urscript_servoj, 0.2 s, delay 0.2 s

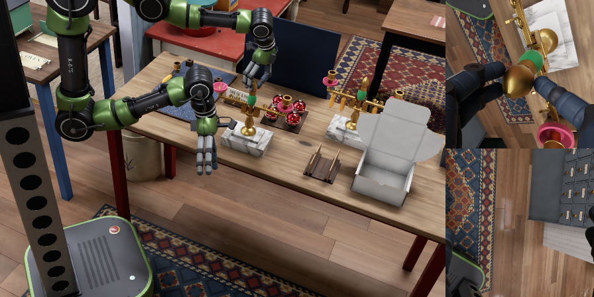R joints 21 -13 128 0 -103 100, 344 -413 286, -17 -61 -77, -51 -62 60, 126, tips 0 -75 146, 12 74 147, -12 74 147. L joints -26 49 39 -15 -71 -137, 665 -68 262, -29 -8 -95, 92 23 -30, 28, tips 0 22 144, 12 -22 146, -12 -22 146. Torso joints 800. Base. Camera -79 -1304 1221, 34 67 -66, 91 -42 5
servoj([0.3595, -0.2217, 2.2302, 0.0042, -1.7962, 1.7384]) # right
rq_move(0) # right
set_thumb([0.000, -0.075, 0.146]) # right
set_index([0.012, 0.074, 0.147]) # right
set_middle([-0.012, 0.074, 0.147]) # right
servoj([-0.4576, 0.8515, 0.6850, -0.2618, -1.2373, -2.3857]) # left
rq_move(199) # left
set_thumb([0.000, 0.022, 0.144]) # left
set_index([0.012, -0.022, 0.146]) # left
set_middle([-0.012, -0.022, 0.146]) # left
set_torso([0.800])
set_base([0.000, 0.000, 0.0000])

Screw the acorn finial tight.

servoj([-0.4574, 0.8392, 0.7072, -0.3872, -1.6353, -1.3506]) # left
rq_move(174) # left
set_thumb([0.000, 0.030, 0.145]) # left
set_index([0.012, -0.028, 0.146]) # left
set_middle([-0.012, -0.027, 0.146]) # left
set_base([0.000, 0.000, 0.0003])
